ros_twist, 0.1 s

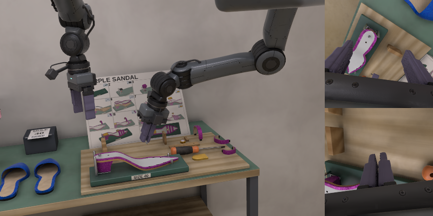R 503 -98 87, 36 13 -92, -39 -88 -28, 8. L 555 114 231, 0 0 -100, 94 -34 0, 94. Base. Camera -291 793 504, 60 -76 -25, -79 -61 -7

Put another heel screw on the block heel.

right_twist: {linear: {x: 0.000, y: 0.198, z: 0.074}, angular: {x: 0.18, y: -1.16, z: 1.07}}
right_gripper: {position: 0.000}
left_twist: {linear: {x: 0.000, y: 0.000, z: 0.000}, angular: {x: 0.00, y: 0.00, z: 0.00}}
left_gripper: {position: 0.094}
cmd_vel: {linear: {x: 0.000, y: 0.000}, angular: {z: 0.00}}
